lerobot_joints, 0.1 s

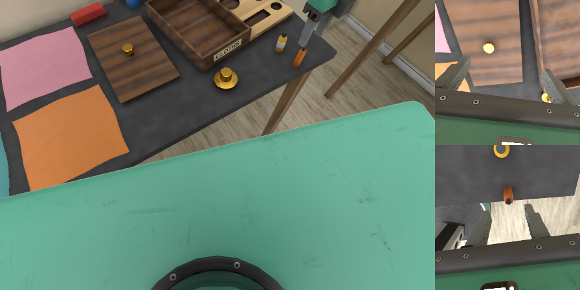R joints 110 71 -108 118 -84 88 -156, 488 -369 112, 0 1 -100, 38 -93 -1, 52. L joints 102 19 -90 71 99 -97 53, 688 80 208, 0 0 -100, 0 -100 0, 110. Torso joints 527. Base. Head -14 69. Camera 109 -15 492, 35 -9 -93, -25 -97 0
{"right_j1.pos": 110.1, "right_j2.pos": 70.7, "right_j3.pos": -107.8, "right_j4.pos": 118.0, "right_j5.pos": -83.6, "right_j6.pos": 87.8, "right_j7.pos": -156.2, "right_grip.pos": 47, "left_j1.pos": 102.1, "left_j2.pos": 18.9, "left_j3.pos": -90.0, "left_j4.pos": 71.1, "left_j5.pos": 99.5, "left_j6.pos": -97.3, "left_j7.pos": 52.8, "left_grip.pos": 100, "t1.pos": 527.3, "forward.pos": 0.0, "left.pos": 0.0, "turn_left.pos": 0.0, "pan.pos": -14.3, "tilt.pos": 68.8}

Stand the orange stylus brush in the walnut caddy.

{"right_j1.pos": 108.8, "right_j2.pos": 70.9, "right_j3.pos": -108.1, "right_j4.pos": 117.8, "right_j5.pos": -85.0, "right_j6.pos": 86.4, "right_j7.pos": -158.9, "right_grip.pos": 47, "left_j1.pos": 102.1, "left_j2.pos": 18.9, "left_j3.pos": -90.0, "left_j4.pos": 71.1, "left_j5.pos": 99.5, "left_j6.pos": -97.4, "left_j7.pos": 52.8, "left_grip.pos": 100, "t1.pos": 527.4, "forward.pos": 0.0, "left.pos": 0.0, "turn_left.pos": 0.0, "pan.pos": -14.3, "tilt.pos": 68.8}
